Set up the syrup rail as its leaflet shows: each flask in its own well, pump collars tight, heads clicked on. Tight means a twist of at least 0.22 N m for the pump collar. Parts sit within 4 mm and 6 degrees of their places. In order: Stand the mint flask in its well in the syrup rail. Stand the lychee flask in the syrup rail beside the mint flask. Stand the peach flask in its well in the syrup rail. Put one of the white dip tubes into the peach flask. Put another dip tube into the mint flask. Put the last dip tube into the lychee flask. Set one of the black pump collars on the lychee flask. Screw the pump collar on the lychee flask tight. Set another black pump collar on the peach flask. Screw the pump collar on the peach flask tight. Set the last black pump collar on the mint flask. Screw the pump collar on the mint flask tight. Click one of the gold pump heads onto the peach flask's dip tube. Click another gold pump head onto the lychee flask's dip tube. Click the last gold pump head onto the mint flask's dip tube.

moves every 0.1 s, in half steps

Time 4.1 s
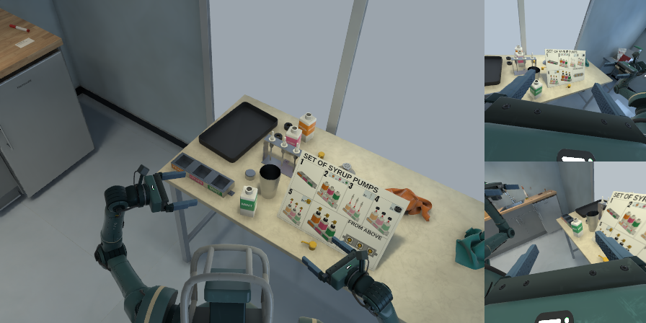C548 R561779411443523579581503558110e621833351 L465754449591519536537497407110e397816428

hold
R500496500 L500496500
R500486500e500486500 L500486500e500486500
R500472500e498472500 L500472500e500472500
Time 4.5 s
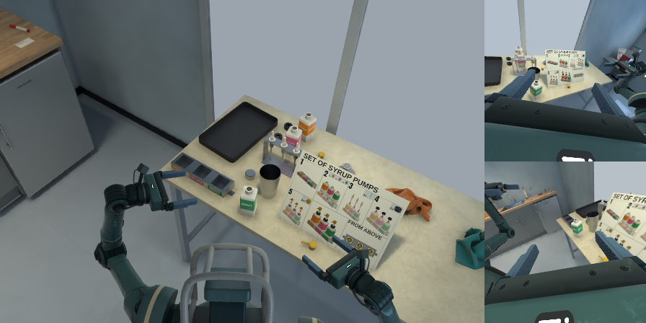C548 R561776411443523579581503558110e622832351 L465752449591519536537497407110e397815428

R500458500e500458500 L500458500e500458500
R500448500e506446500 L500448500e500448502
R500448500e506446500 L500448500e500448502
R500456500e502456500 L500456498e500456500
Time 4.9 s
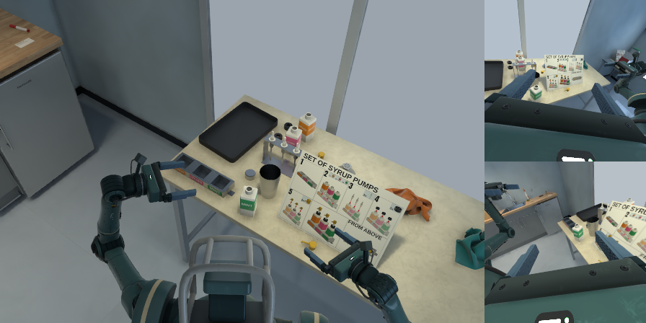C548 R561766411443523579581503558110e622821351 L465741449591519536537497407110e397804429

R500462500e498462500 L500462500e500462500
R500462500e498462500 L500462500e500462500
R500458500e500458500 L500458500e500458500
R500456500e500456500 L500456500e500456500
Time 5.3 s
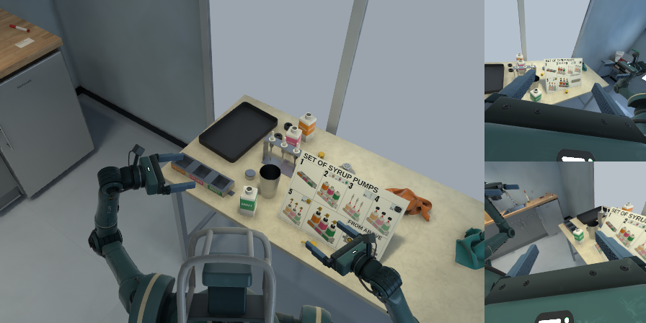C548 R561757411443523579581503558110e622812351 L465732449591519536537497407110e397796429

R500456500e500456500 L500456500e500456500
R500460500e498460500 L500460500e500460500
R500462500e498464500 L500462500e500462498
R500470500e492472500 L500470500e500470496
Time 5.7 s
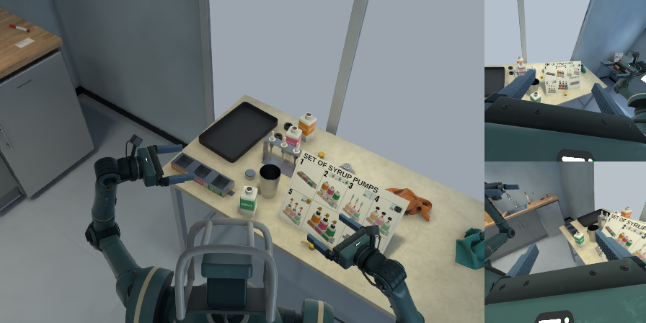C548 R561748411443523579581503558110e622803351 L465724449591519536537497407110e397787429

R500482500e492486500 L500482500e500482496
hold
hold
hold
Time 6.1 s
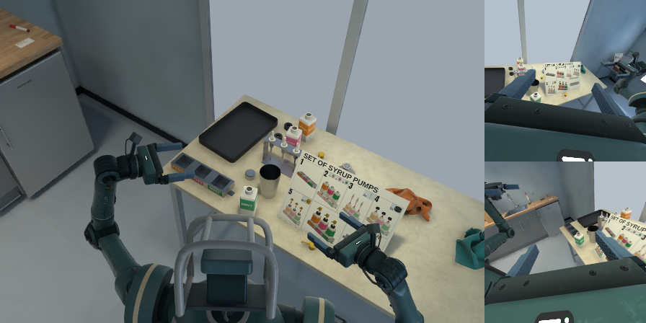C548 R561747411443523579581503558110e621802351 L466722449591519536537497407110e397785428

hold
hold
L510514512498496502460
L522530526496490504460
L533546539494482506460
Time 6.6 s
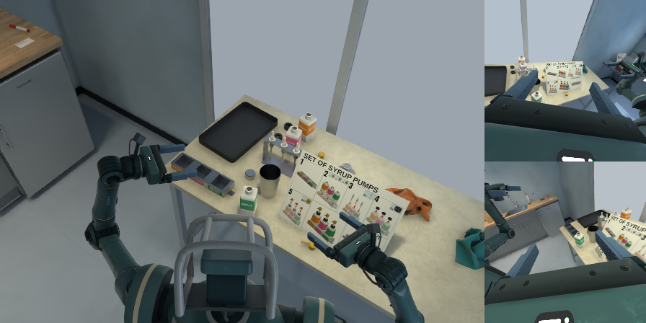C548 R561747411443523579581503558110e621801351 L468725451590521538540496408096e397786428

L541556549492478506460
L547566555490476508465
L551572559490476510500
L551574559490474510500
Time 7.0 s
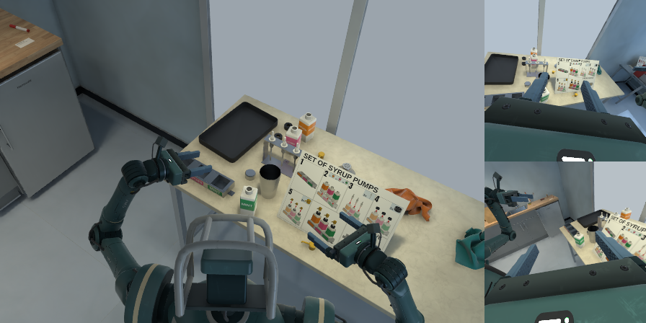C548 R561747411443523579581503558110e621801351 L478739463581530551555493417060e399789428

L551572559490474508500e532518515
L551572559490472508500e540518519
L551574559490472510500e542518519
L549572559490474510500e548514519
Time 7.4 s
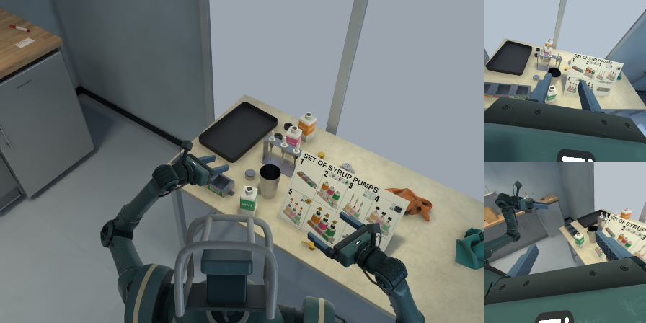C548 R561747411443523579581503558110e621801351 L489755475567539564571492430052e407793431

L549572559490474510500
L549574557490474510500
L547576555492474510500
L545578553492474508500
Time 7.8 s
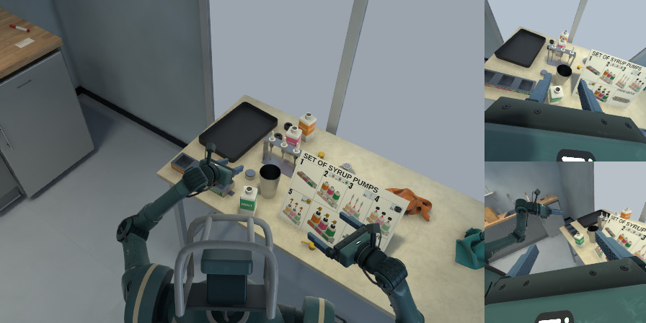C548 R561747411443523579581503558110e621801351 L500771488551548572583493445052e418796435

L543580551490472508500
L539584547490472510500
L537586543490474510500e550504509
L531592538490474508500e532488511
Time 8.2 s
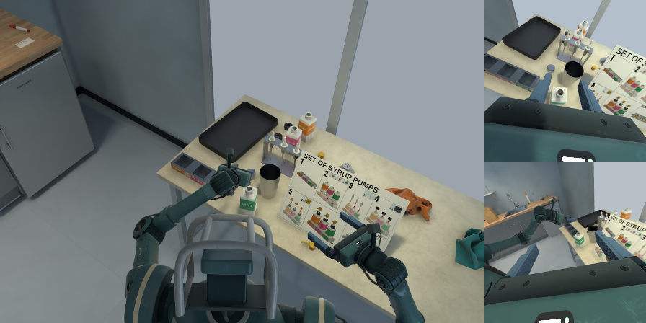C548 R561747411443523579581503558110e621801351 L509788498533556576593496463052e430798437

L523592532490474508500e522474514
L512582522492478508500e516470514
L506570514494482506500e512478510
L502552506496488504500e506482508
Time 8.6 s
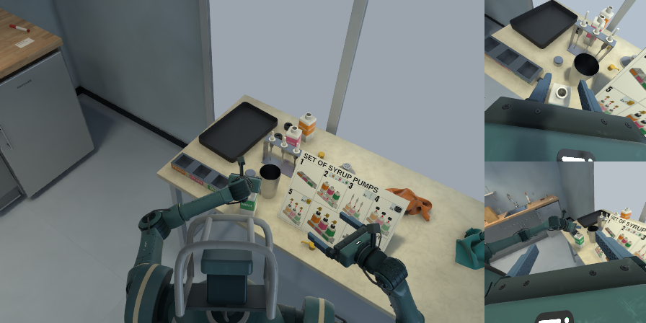C548 R561747411443523579581503558110e621801351 L513806503516562577598499479052e434793439

L500536502496494502500e500482506
L498518500e498488504
L498506500498498500500
hold
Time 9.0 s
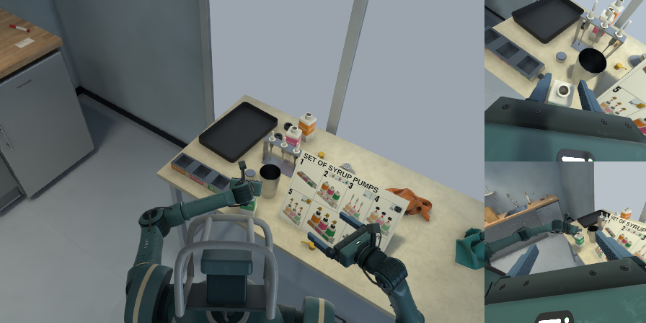C548 R561747411443523579581503558110e621801351 L513811504514563576598500482052e434791440

hold
L504522500e498500500
L506546502502502500500e498500500
L504552502e498506498
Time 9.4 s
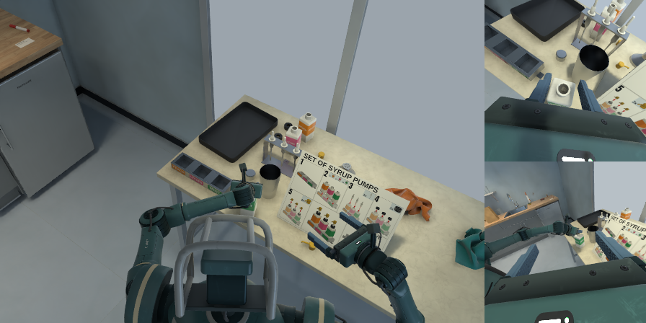C548 R561747411443523579581503558110e621801351 L513816504513563576598500482052e434791440

L502542500
L500526500
L500510500
hold
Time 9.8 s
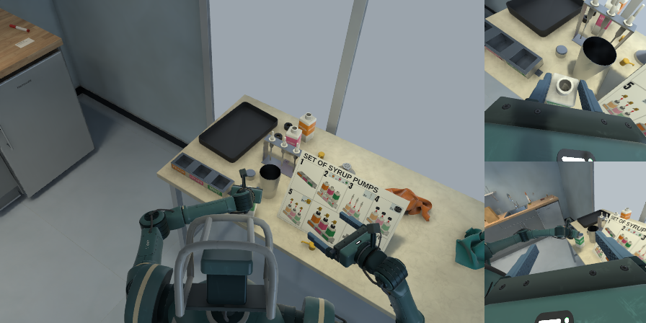C548 R561747411443523579581503558110e621801351 L514822504514563577598500482052e434793440

L500500498500500500471
hold
hold
hold
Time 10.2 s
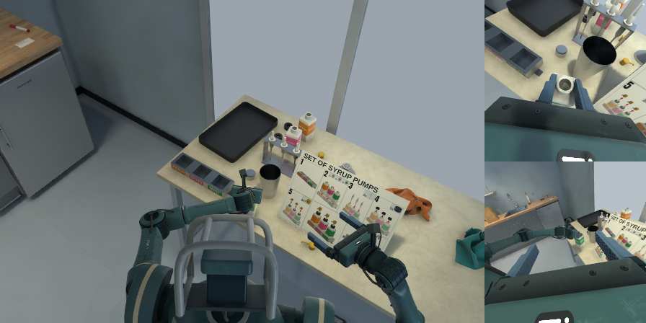C548 R561747411443523579581503558110e621801351 L514822504514563577598500482030e434793440

hold
hold
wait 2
L498476504498502500500
L492454510498506500500
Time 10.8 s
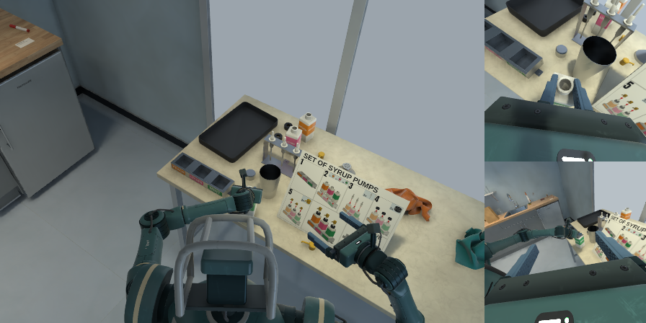C548 R561747411443523579581503558110e621801351 L514822504514563576598500482029e434792440

L472444528500512500500
L453448551500518500500
L437458567500520500500
L431468573500522500500
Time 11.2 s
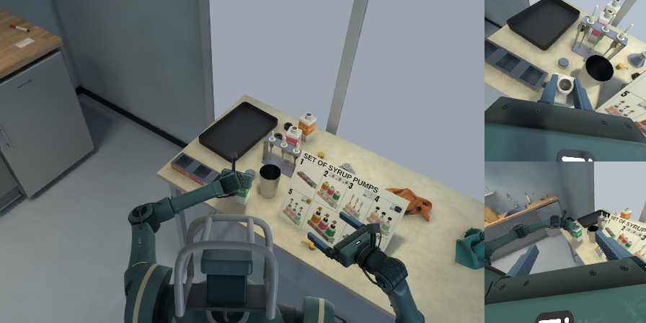C548 R561747411443523579581503558110e621801351 L505810514523564574595500470029e425786440

L429474573500522500500
L429476573500522500500
L435490567500520500500
L443502557502518500500
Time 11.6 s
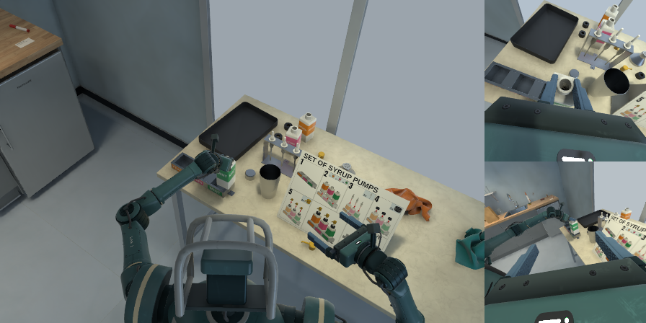C548 R561747411443523579581503558110e621801351 L492806528533564570590500457029e418782439

L465518535500514500500
L482528516500508500500
L496520504
hold
